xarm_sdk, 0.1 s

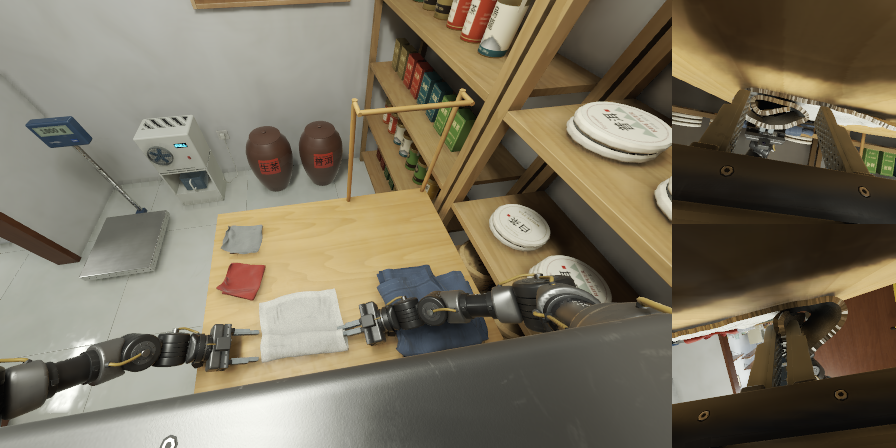R 288 -55 828, -1 91 -40, -100 -1 1, 7. L 288 209 822, 0 -83 -55, 100 0 0, 61. Base. Head -9 54. Camera 122 -11 1623, 58 -9 -81, -15 -99 0
right.set_servo_cartesian([287.6, -54.6, 828.2, 179.2, 66.2, -90.3])
right.set_gripper_position(51)
left.set_servo_cartesian([287.7, 208.7, 822.3, -179.6, 56.5, 90.5])
left.set_gripper_position(472)
base.move(0.0, 0.0, 0.0)
head.move(-8.5, 54.4)

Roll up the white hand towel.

right.set_servo_cartesian([287.7, -54.7, 828.0, 179.1, 66.1, -90.4])
right.set_gripper_position(33)
left.set_servo_cartesian([287.9, 202.7, 821.3, -179.1, 55.9, 91.0])
left.set_gripper_position(496)
head.move(-8.6, 54.3)
